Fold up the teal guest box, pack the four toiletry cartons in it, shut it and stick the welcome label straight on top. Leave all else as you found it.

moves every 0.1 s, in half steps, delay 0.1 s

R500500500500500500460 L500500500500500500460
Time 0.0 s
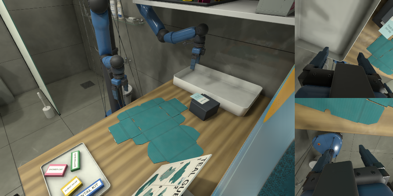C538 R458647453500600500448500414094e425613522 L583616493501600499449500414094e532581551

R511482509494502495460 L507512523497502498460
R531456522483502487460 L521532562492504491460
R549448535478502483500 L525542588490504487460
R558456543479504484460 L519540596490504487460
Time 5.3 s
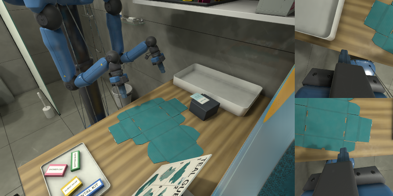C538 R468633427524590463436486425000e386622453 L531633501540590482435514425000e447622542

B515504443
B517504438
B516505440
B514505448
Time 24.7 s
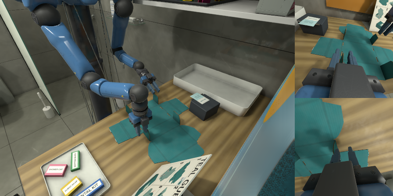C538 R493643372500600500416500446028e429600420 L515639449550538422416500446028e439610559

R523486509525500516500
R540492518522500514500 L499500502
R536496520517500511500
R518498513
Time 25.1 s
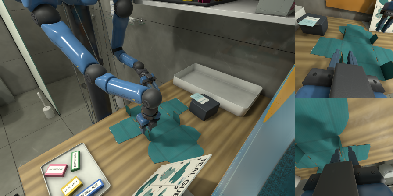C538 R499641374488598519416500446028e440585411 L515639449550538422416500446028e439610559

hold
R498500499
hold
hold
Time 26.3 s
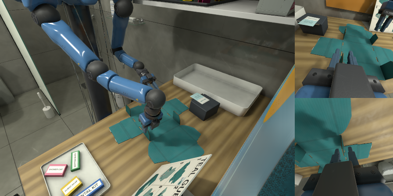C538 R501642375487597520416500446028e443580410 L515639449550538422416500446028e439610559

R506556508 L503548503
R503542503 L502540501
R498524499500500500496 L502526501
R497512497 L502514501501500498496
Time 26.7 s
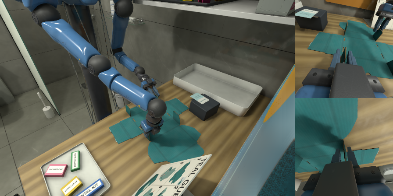C538 R502653376486596522415500447020e447572408 L516649450549537421415500447024e438611557

R498504499500500500496
Re497502503 L499500502500500500496
R501498498500500500497
L500500500500500500496
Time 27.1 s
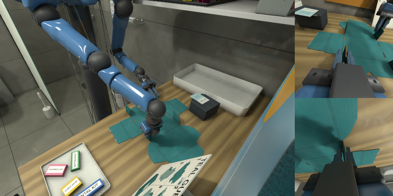C538 R501654376486596522415500447013e449568406 L516650450550537421415500447016e438611556

R500498500500500500497
L500500500500500500497
R499500502500500500497
L499500502500500500497
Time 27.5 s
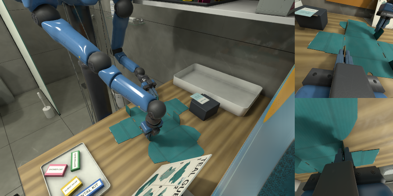C538 R501654376486596523415500447007e449568406 L516650450550537421415500447008e438612556

Re499502502
R500500500500500500497 L498500499503502503500
L504496493515502510500
L509494489525500516500
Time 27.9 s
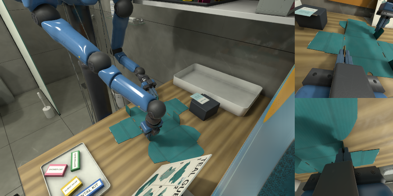C538 R501654376486596522415500447006e449568406 L516650449548540422415500447007e438611556

L512494486531498519500
R501500498498500499500e495518503 L510496485531498519500
R504500498495500496500e479556519 L508496488524500515500
R500496500491500495500 L505498494517500511500
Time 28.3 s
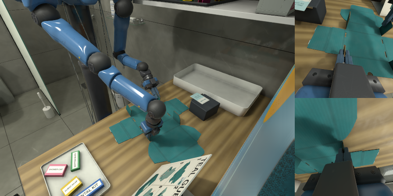C538 R501654376487597521415500447006e448569407 L518649446542562434415501447007e445615550

R493494505488500492500 L504500495515500510500
R492494506488500492500 L502500494513500509500
R495494506487500491500 L504498493515500510500
R496490507481500489500 L506500490522500514500
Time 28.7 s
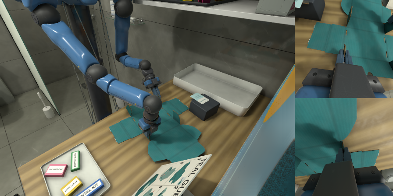C538 R501653376492599513415500447006e440586414 L519649445537572441415500447007e449618544

R494490510475500484500 L510500485530500518500
R492490512472500481500 L513502479533500520500
R491488513472500481500 L512502476530500520500
R493488515472500481500 L514504475530500520500
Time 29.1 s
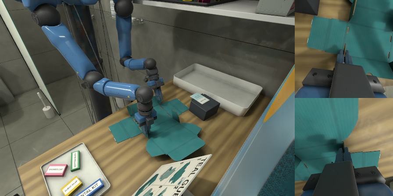C538 R499650378505600492415500447006e430601424 L522649442526587458415500447007e460622530

R494490516472498481500 L514506475531498519500
R493494518472498481500 L515510473530498518500
R493496518472500481500 L516514472527500518500
R493496518473500482500 L515518473527500518500
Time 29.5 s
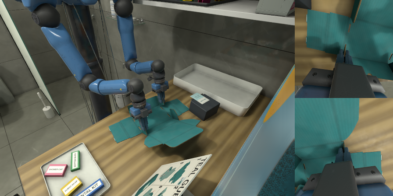C538 R497648382519593469415500447006e419611435 L524651438512598482415501447007e473621512

R493498518473498482500 L515522473524498515500
R494500516473498482500 L515528473513498509500
R494502516473500482500 L514530475
R493504518473500482500 L509522484496500499500
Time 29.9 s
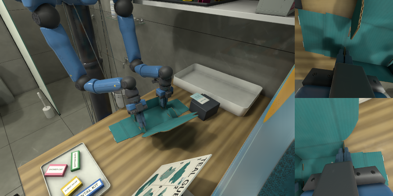C538 R495647385532580449415500447006e406618444 L527655434501600499415501447008e482617498

R493506518473498482500
R493508515473498482500
R493510515472500484500
R494512513472500484500
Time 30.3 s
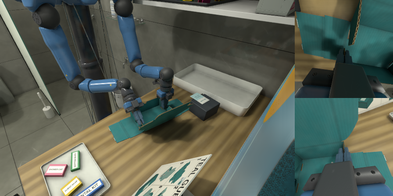C538 R492647389542561433415500447006e394621451 L527656433501600499415500447007e483616497

R494514513475498484500
R493526518485498490500
R492536519
R494532510
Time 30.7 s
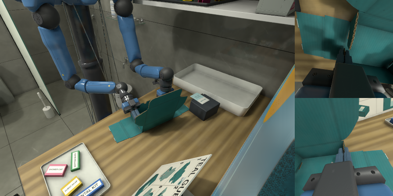C538 R490649393548544424415501447006e385622454 L527656433501600498415500447007e483616497

hold
hold
hold
R501518498 L502512494497500497517
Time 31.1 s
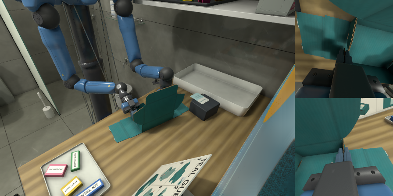C538 R490650394548545424415501447006e384622455 L527656433501600498415500447007e483616497

hold
hold
hold
hold
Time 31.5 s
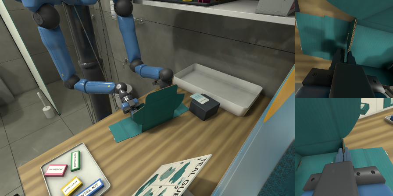C538 R490650394548545425415501447006e384622455 L527657432502600498415500447024e483617497

hold
L501494498
L500470497493502496500
L498444496488504492500
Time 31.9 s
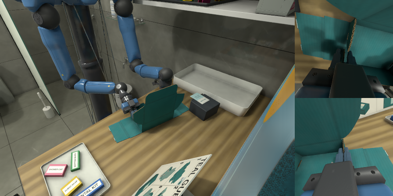C538 R490650394548545425415501447006e384622455 L527656432503600496415500447024e482617498

L498434496487504491500
L507440498485504490476
L544466506485502484500
L584494516484502479500
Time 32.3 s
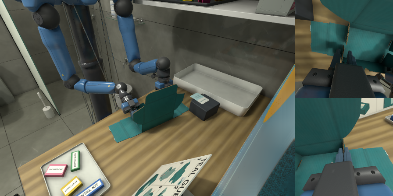C538 R490650394548546425415501447006e384622455 L528642432511598484413502450023e481618500

L594518525487502481500
L589534531493500486500
L584544535498500490500
L579550536499500492500
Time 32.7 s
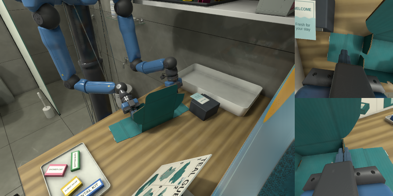C538 R490650394548546425415501447006e384622455 L548647438523594477414509450000e482619505

L579554536499500492500
L574552537501500493500
L546532523502500494500
hold
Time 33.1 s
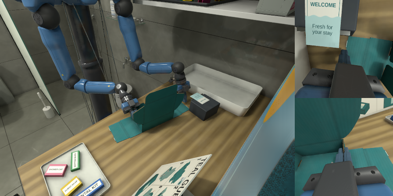C538 R490650394548546425415501447006e384622455 L564657447528593477414513450000e485618507

hold
hold
hold
L503502497
L504504495
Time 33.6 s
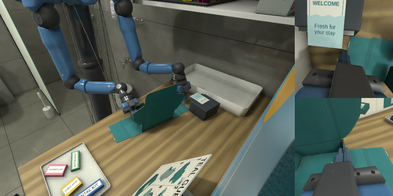C538 R490650394548546425415501447006e384622455 L564658447529593477414514450000e486618507

hold
hold
hold
L501514498499500502500
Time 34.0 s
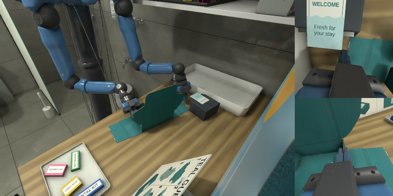C538 R490650394548546425415501447006e384622455 L565658446529593477414514450000e486618507

L501526496
L495520493499498504500
L489506491496498507500
L491496492491500513500
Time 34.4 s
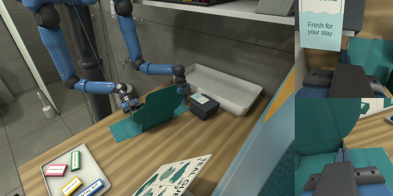C538 R490650394548546425415501447006e384622455 L564661446527593476414512450000e486618507

L495486496486500520500
L494468495480500514500
L487452491472500505500
L475448484468500510500
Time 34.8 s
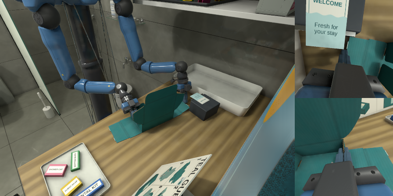C538 R490650394548546425415501447006e384622455 L563656445518592464414497449000e488618508

L463456476469500518500
L452468470471498522500
L449486467472498526500
L464510474477500530500
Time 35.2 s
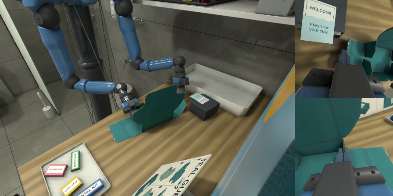C538 R490650394548546425415501447006e384622455 L555647441508583444417475451000e484619511

L483532483481500531500
L499554489484500528500
L504562493486500522540
L497526492486500522540
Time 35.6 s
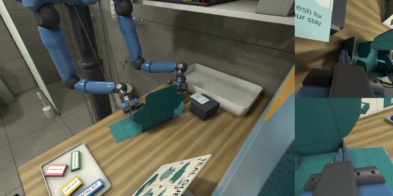C538 R490650394548546425415501447006e384622455 L552655438491574433425451456000e486619512

L485482487485500527540
L480466483484500528540
L480472483484500528540
L482480484486500525540
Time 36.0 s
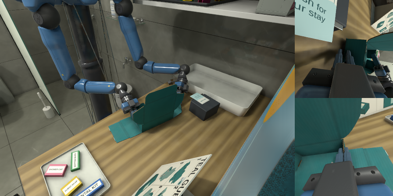C538 R490650394547546425415501447006e384622455 L549652436478562425437432463022e489618512

L482486482489500519529
L474490475489500519500
L465490470489500519500
L461484472
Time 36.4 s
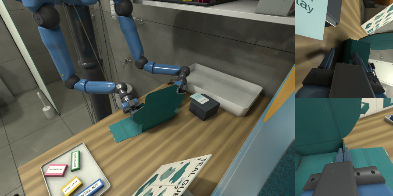C538 R490650394547546425415501447006e384622455 L544649432468550419449419470058e490618512

L462478473501500498500
L461480472509500487500
L462486473514500478500
L464498477516500472500
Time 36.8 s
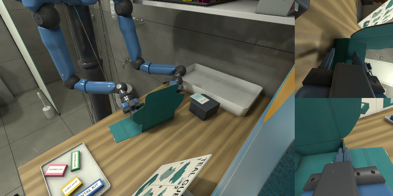C538 R490650394547546425415501447006e384622455 L535644426470553421446422468058e485619512

L468506478517500470500
L477508483519502469500
L489510491519502469493
L494510495517500470500
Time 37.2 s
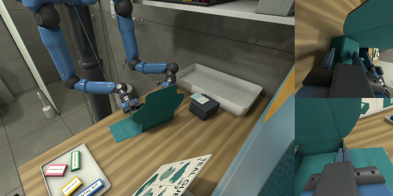C538 R490650394547546425415501447006e384622455 L529645423485569429429442459058e478621513

L495512493517500470500
L499518492519500469500
L505520491517500470500
L504516493511500483500
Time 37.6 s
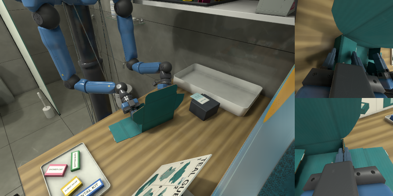C538 R490650394547546425415501447006e384622455 L528647422503580440419467453051e475621513

L504508495504500495500
hold
hold
hold
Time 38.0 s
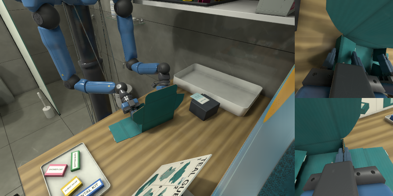C538 R490650394547546425415501447006e384622455 L528648422506581442417472452051e474621513

L504514495509500487493
L506524492516500472500
L507528495519500469500
L508526499519500469500
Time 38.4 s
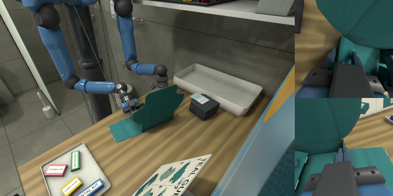C538 R490650394547546425415501447006e384622455 L529652421517584449414487450050e473621513

L513528506519500469493
L516528509517500470500
L521528510518500470495
L521526510517500470500
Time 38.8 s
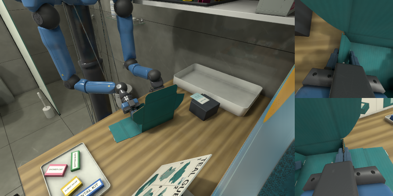C538 R490650394547546425415501447006e384622455 L531656422537584460414514450036e471621513

L521528510515498479494
L516526509
L513520506508498494493
L512512505505498497500
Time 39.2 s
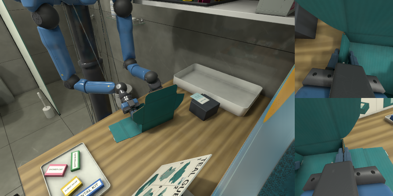C538 R489650394548546425415501447006e384622455 L533656423546581464416526452030e470621513

L506510502503498503493
L506508502499498507500
L501508498493498515493
L500508497489498522500
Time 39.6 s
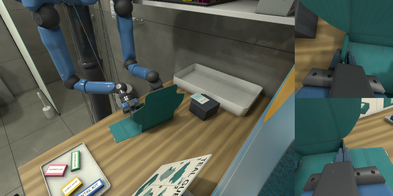C538 R489650394548546425415501447006e384622455 L534656423542582462415521451022e470621513

L498506496486498525493
L497504497488498524500
L500502497493500515494
hold
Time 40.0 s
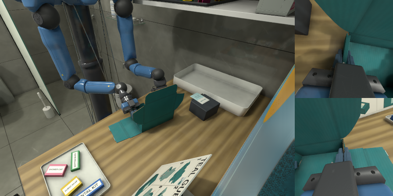C538 R489650394548546425415501447006e384622455 L532657423527585455414501450014e472621513

L503502497500500500495
L503502497500500500495
L503502497500500500508
L503510497
L503522497
L503534500
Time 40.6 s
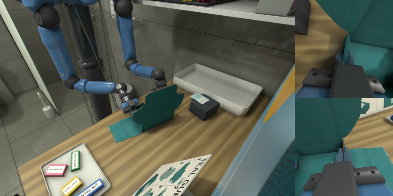C538 R489650394548546425415501447006e384622455 L532657423527585454413500450013e472621513

L503546500499500502508
L503552500500500503508
R504514498499500502518 L501546498
L501546498
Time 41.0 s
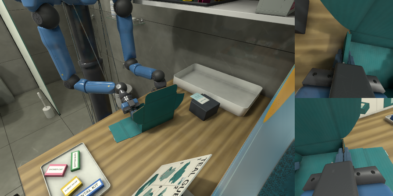C538 R489650394548546425415501447006e384622455 L533660423527585454414500450015e472621514

hold
hold
L503544500500500500510
R504514495 L507544501505500494506
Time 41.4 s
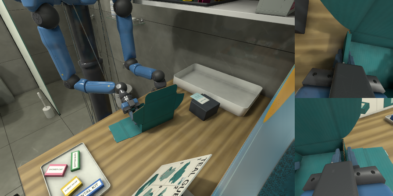C538 R489650394548546425415501447024e384622455 L532660423527585454413500450015e472621513

R504510495500500500500 L506546500506500490500
R504490495506502505500
R505468497513504509500 L506544500
R511452499518504510500 L503528500499500504497
